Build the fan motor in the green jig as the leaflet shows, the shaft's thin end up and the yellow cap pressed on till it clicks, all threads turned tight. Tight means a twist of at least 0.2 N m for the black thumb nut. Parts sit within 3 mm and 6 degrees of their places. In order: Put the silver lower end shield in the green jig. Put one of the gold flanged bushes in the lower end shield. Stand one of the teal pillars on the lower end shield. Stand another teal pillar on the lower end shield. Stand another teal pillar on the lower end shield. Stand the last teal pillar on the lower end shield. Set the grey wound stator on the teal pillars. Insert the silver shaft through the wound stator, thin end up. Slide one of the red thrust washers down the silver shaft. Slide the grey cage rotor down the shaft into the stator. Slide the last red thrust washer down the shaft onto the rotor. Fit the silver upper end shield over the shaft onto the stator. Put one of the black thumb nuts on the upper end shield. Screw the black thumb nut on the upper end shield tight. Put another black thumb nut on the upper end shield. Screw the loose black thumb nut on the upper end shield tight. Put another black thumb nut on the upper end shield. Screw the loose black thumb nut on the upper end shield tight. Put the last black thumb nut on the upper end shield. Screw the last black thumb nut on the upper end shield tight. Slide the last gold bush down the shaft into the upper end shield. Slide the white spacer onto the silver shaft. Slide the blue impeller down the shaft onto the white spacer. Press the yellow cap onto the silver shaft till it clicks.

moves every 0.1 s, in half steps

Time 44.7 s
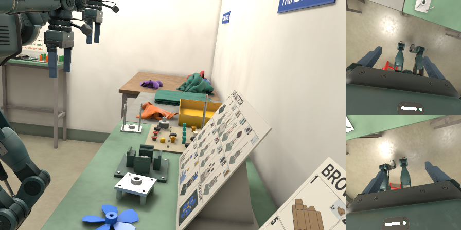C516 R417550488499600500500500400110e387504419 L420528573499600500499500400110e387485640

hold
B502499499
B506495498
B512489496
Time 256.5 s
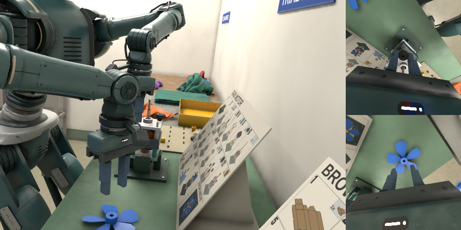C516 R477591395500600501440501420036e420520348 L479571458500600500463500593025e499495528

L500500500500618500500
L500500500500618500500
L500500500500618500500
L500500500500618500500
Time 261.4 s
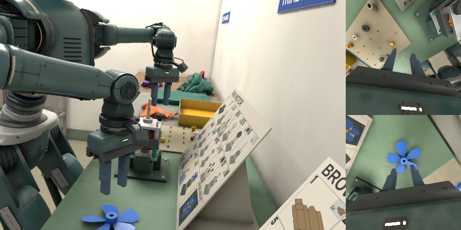C516 R477591395500600501440501420036e420520348 L495571508500600499419499442038e486514585

L569534574502474500500
L572538569500474500500
L575544563500476498500e481510519
L576550553502476498500
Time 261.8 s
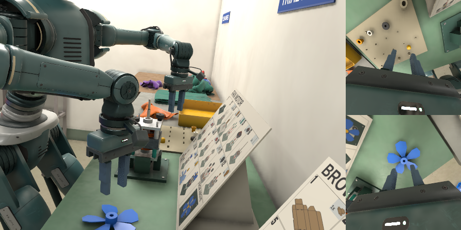C516 R477591395500600501440501420036e420520348 L510579523499600499432499427038e480518593

L576552541500474498500
L573556524500476500500
L563554509500480500500
L548546494500484498500
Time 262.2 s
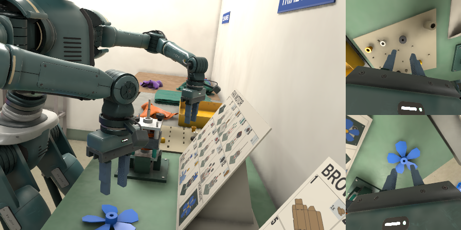C516 R477591395500600501440501420036e420520348 L527591531499600499447499415038e483522590

L530536489500490498500
L513528492
L502522498
L498512500
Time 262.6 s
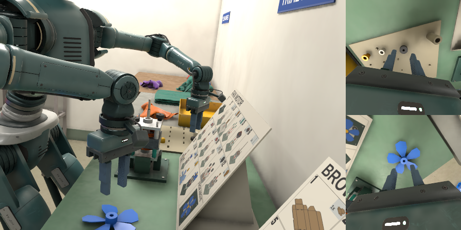C516 R477591395500600501440501420036e420520348 L531598529500600500451499413038e485525586

hold
hold
hold
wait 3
L502520498
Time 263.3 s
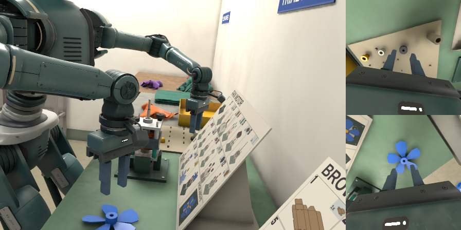C516 R477591395500600501440501420036e420520348 L531599529500600499451499413038e485525587

L502540498
L500544500500498502500
L500532500
L500518500500500500500
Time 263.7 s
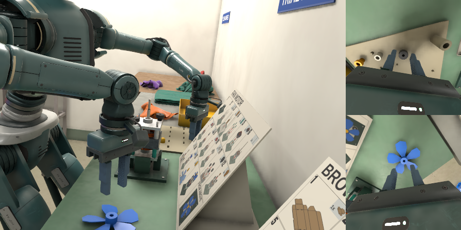C516 R477591395500600501440501420036e420520348 L531606529499600499451499413038e486528585

hold
hold
L498500500500500500462
hold
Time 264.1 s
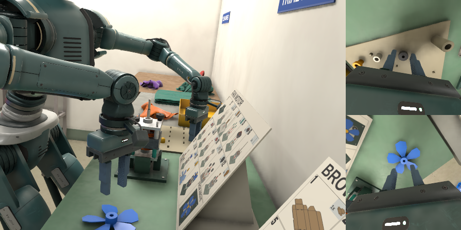C516 R477591395500600501440501420036e420520348 L531607529499600499451499413038e486529585

L500500500
hold
hold
hold
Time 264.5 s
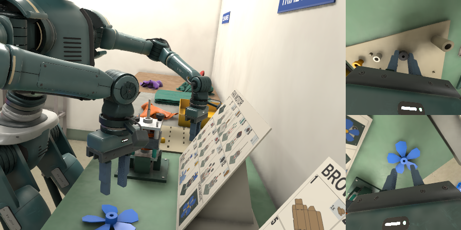C516 R477591395500600501440501420036e420520348 L531607529499600499451499413025e486529585

L500478500500492500500
L497454495500478500500
L489430478500452500500
L481418458500428500500e507468495
